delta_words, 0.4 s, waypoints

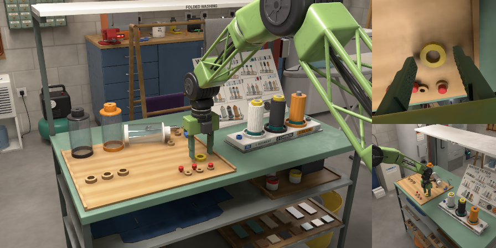R 48 565 1120, 0 100 0, 90 0 44, 56. Base. Camera 592, 0 38 93, 100 0 0

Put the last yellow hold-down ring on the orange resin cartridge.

R left 1 down 14 tipaway 0 B500500500
